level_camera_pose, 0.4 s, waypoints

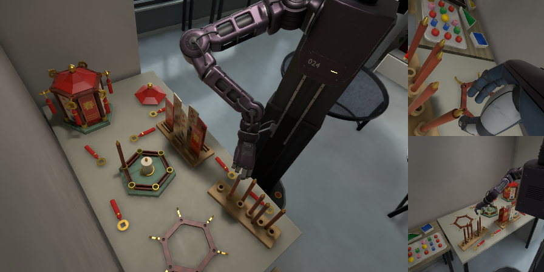R 211 673 393, 0 100 0, -9 0 -100, 25, tips 13 20 104, 20 58 105, 5 58 105, -9 34 55, -18 33 50. Base. Camera 910, 10 78 61, 99 -12 0
R553668348500600500491500400025t500500500i500500500m500500500r500500500l500500500 B500500500

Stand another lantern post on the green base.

R553678348500600500490500401025l501500499
